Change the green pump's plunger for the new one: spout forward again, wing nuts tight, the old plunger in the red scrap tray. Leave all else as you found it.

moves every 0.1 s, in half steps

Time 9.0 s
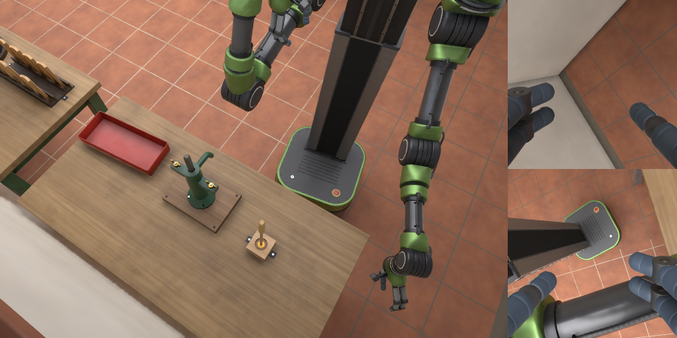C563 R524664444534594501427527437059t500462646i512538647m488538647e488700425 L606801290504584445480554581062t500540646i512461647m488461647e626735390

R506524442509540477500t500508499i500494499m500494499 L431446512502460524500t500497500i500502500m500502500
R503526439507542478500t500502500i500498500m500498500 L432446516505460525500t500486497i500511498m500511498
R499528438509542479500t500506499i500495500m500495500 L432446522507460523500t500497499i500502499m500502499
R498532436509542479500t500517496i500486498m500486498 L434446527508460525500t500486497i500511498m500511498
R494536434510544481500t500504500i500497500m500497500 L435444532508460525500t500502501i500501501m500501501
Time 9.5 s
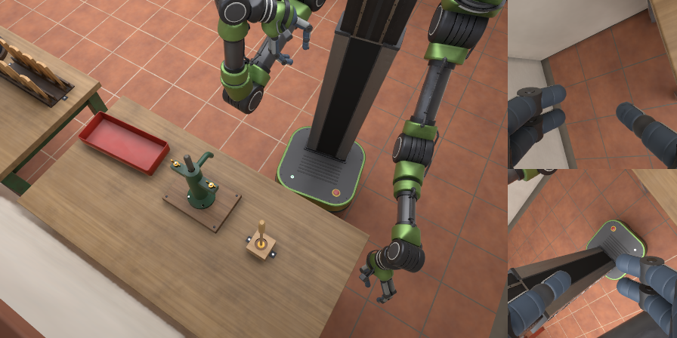C563 R525671429548587495418543464032t500476643i512526646m488526646e488713432 L591790294505587450447544572039t500527644i512471645m488471645e622736392

R488540434510544484500t500496501i500502500m500502500 L436444536511460525500t500492499i500507500m500507500
R484544432510544487500i500506501m500506501 L439444542512462524500t500505502i500498501m500498501
R478548432511544488500 L441444548515462524500t500504501
R476552431512546490500 L443444551516462525500
R474556433513546491500 L446444554518462524500i500498500m500498500
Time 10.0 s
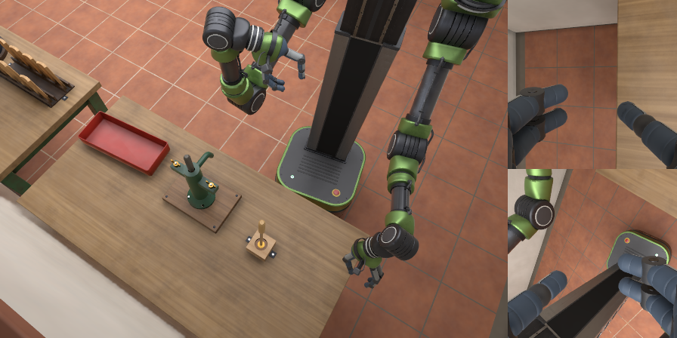C563 R520681414554583486416554496044t500469645i512530646m488530646e490725440 L578778304502592461421526556043t500531645i512471646m488471646e619738396

R473560434513546491500 L450444558519464523500
R471562435513544491500 L454444563521464524500
R470564437513544491500 L459442566521464524500
R468568438513544494500 L462442569521464524500
R465574440515546495500 L466442571524466525500
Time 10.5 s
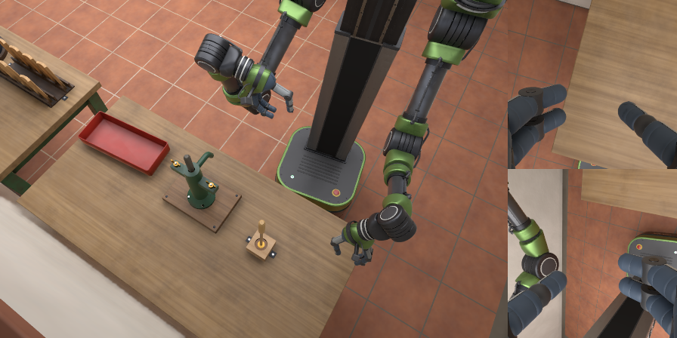C563 R513695399553582477424558530044t500469645i512530646m488530646e495735447 L568766318494597475406503535045t500531645i512470646m488470646e617742401

R462580443514546498500 L470442573524466525500
R459584446516546500500 L476442573525466523500
R457588450515544503500 L481442577525466523500
R453594454517544504500 L485442578524466525500
R451600461516544507500 L489442580524466525500
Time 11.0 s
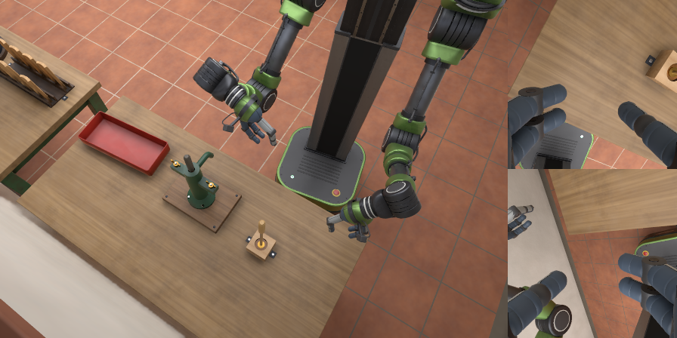C563 R503715387544585471439552560044t500469645i512530646m488530646e501744454 L563753334481598489402482509045t500531645i512470646m488470646e619746406

R450604466518544509500 L494442579524468525500
R448606473518542511500 L498442578524468525500
R449602478517540514500 L503446574522470526500
R457586487516532513500 L504454563518474521500
R468566493512524511500 L505464546514480517500
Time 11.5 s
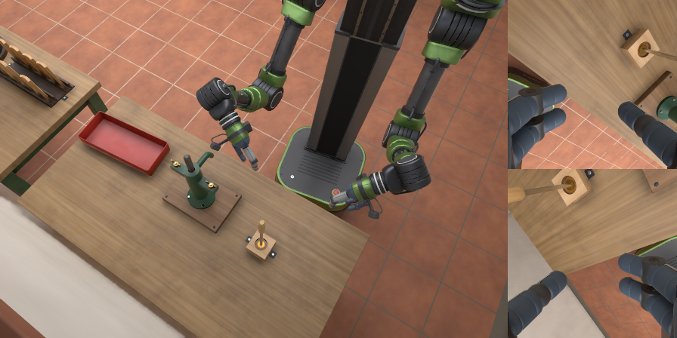C563 R492736382530591472456539581044t500469645i512530646m488530646e507750461 L562742350466594498408466483045t500531645i512470646m488470646e622751414

R482538500506514508500 L502480527
R492518499 L502490512504496505500
hold
hold
hold
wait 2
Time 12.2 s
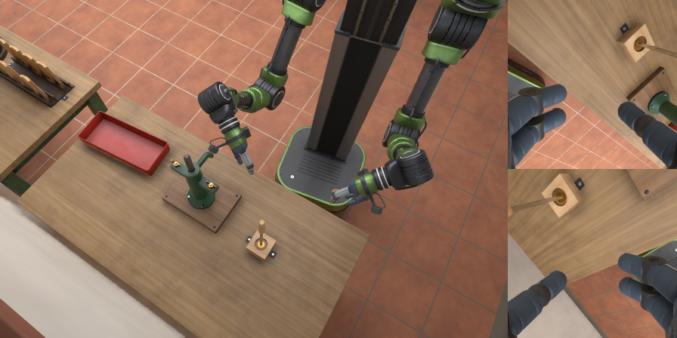C563 R490740382526593473459536584044t500469645i512530646m488530646e509751463 L562740352463593500409464479045t500531645i512470646m488470646e623752416

R504496505 L503498503
L504498505
hold
L503498503
hold
hold
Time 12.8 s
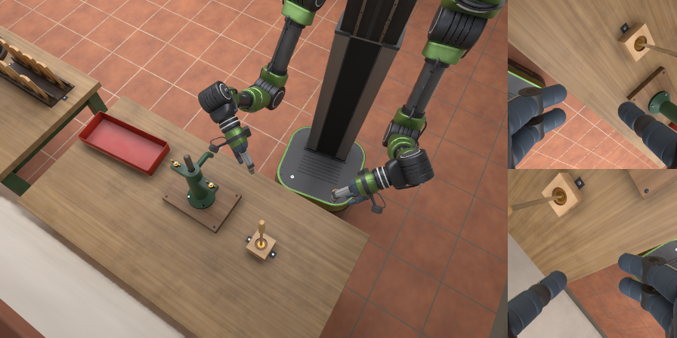C563 R490740382526593473459536584044t500469645i512530646m488530646e509751463 L562740352463593500409464479045t500531645i512470646m488470646e623752416

B500496497
B499485489
R498498504 B498470478
B496457469
B495449463
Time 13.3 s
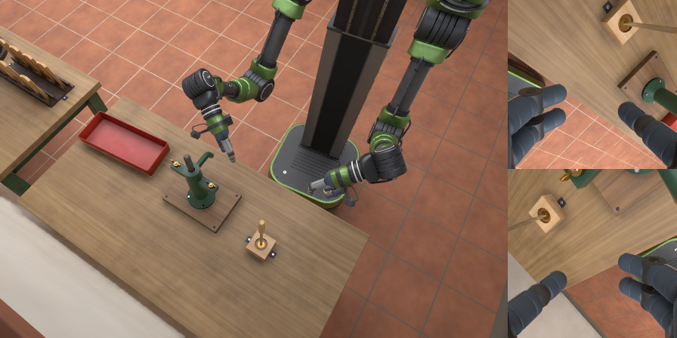C563 R471740396524593471465536587044t500469645i512530646m488530646e497751473 L541740361463593503408463485045t500531645i512470646m488470646e608752419

B495447462
B496451464
B497461471
B498475481
B500490493
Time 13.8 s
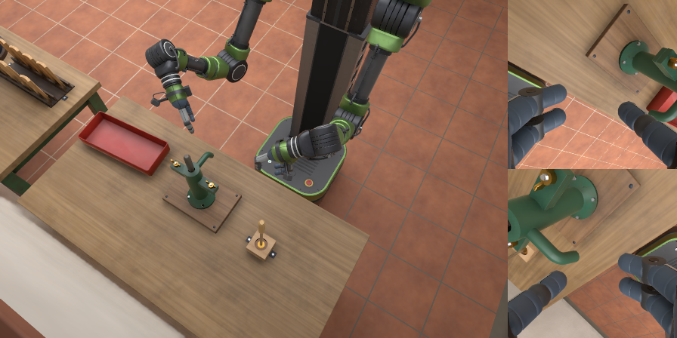C563 R441740421521592468474537589044t500469645i512530646m488530646e475751496 L507740379464593506407464495045t500531645i512470646m488470646e579752429

B508493499
B520485501
B532474501
B538467501
B539466500
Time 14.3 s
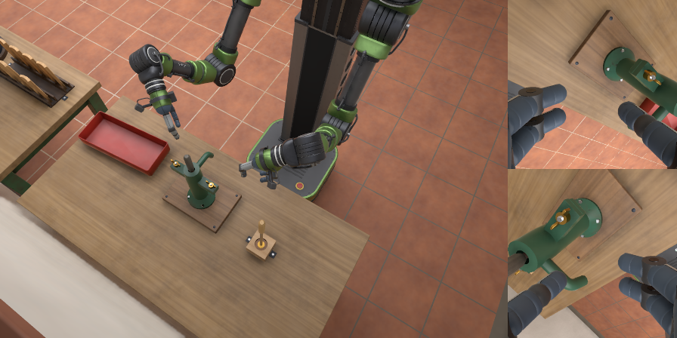C563 R426740414521593469474536590044t500469645i512530646m488530646e460751491 L492740372463593506407464495045t500531645i512470646m488470646e565752425

B534470500
B523480501
B509492501
hold
R517490504
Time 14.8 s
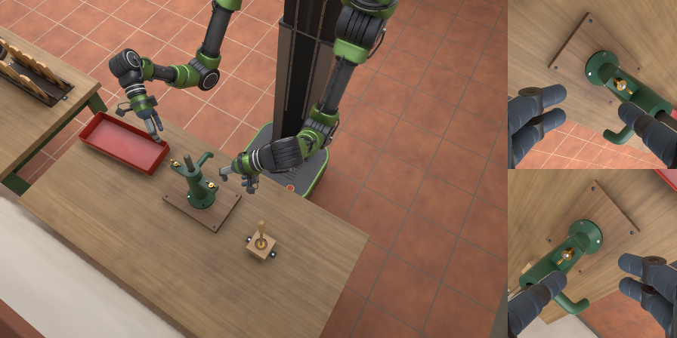C563 R417739411521593469474536589044t500469645i512530646m488530646e448752488 L482740369463593506407464495045t500531645i512470646m488470646e552753421

hold
hold
hold
hold
hold
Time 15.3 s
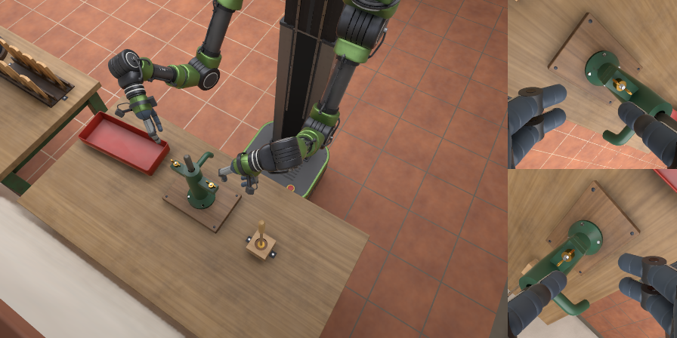C563 R415740410521593469474536590044t500469645i512530646m488530646e448751487 L481740369464593506407464495045t500531645i512470646m488470646e552752421

hold
hold
hold
hold
hold
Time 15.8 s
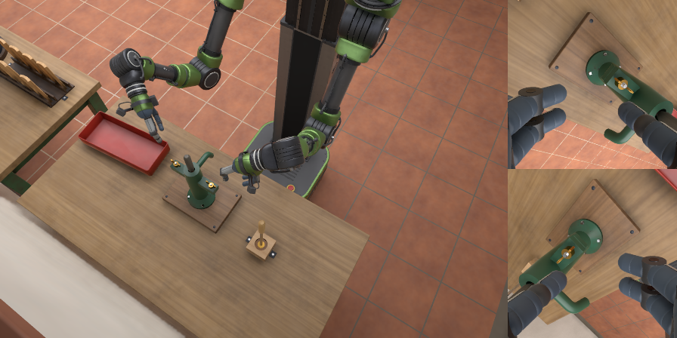C563 R416740411521593469474536590044t500469645i512530646m488530646e448751487 L482740369463593506407464495045t500531645i512470646m488470646e552752421

R509508498507500505500 L491508508499500493500
R519518494513500510500 L480518517497500484500
R529530488521500516500 L465530527496500474500
R535540483527500519500 L455540533494500465500
R540546482531500521500 L447544537493500461500
